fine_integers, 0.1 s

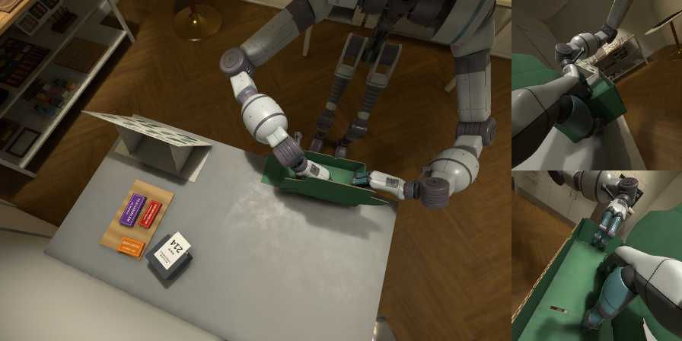R 673 -71 871, 1 2 -100, 6 100 2, 110, tips 21 -7 153, 29 124 155, 6 123 154. L 624 110 882, 2 -40 -92, -5 92 -40, 17, tips 26 -49 151, 30 -87 155, 4 -87 153. Base. Camera 1076 -120 1893, -34 -18 -93, -36 93 -5
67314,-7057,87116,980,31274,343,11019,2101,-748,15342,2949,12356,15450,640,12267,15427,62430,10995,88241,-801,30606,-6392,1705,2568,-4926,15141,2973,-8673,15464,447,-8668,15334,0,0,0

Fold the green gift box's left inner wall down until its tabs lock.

67353,-7206,85636,1114,31360,353,9538,2207,138,15528,2943,12363,15447,440,11967,15527,62556,11160,88348,-818,30612,-6533,203,2968,-6826,14341,2861,-7160,15086,527,-8034,15200,-1,-2,-1
